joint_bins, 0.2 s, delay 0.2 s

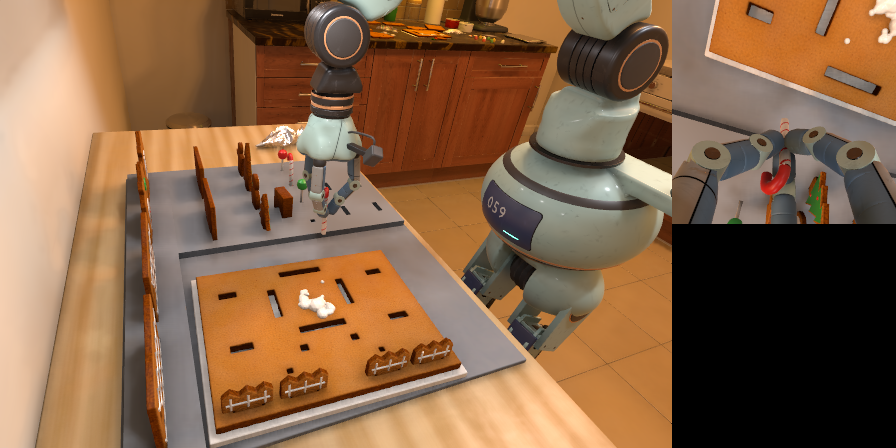R joints 3 33 106 6 37 3, 478 -9 104, -1 6 -100, 98 -19 -2, 3, tips 0 -9 146, 8 5 146, -9 5 146. Torso joints 311. Base. Camera 706 514 447, -36 -75 -55, -92 37 10

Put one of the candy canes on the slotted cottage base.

107 132 118 119 133 211 0 128 128 128 128 128 128 128 128 128 128 128 128 128
